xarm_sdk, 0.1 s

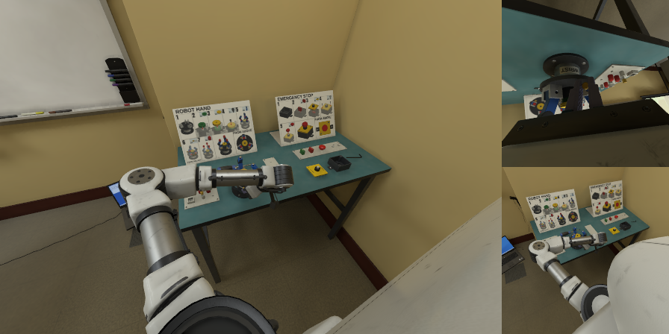R 671 -223 931, 62 26 -74, -39 92 0, 11. Base. Head -26 41. Camera 245 -37 1452, 68 -33 -65, -44 -90 0
arm.set_servo_cartesian([671.3, -222.9, 931.1, 179.7, 42.0, -157.1])
arm.set_gripper_position(88)
base.move(0.0, 0.0, 0.0)
head.move(-25.8, 40.8)

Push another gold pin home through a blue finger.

arm.set_servo_cartesian([673.9, -222.0, 931.1, 179.7, 42.4, -157.1])
arm.set_gripper_position(1)
head.move(-25.7, 40.8)
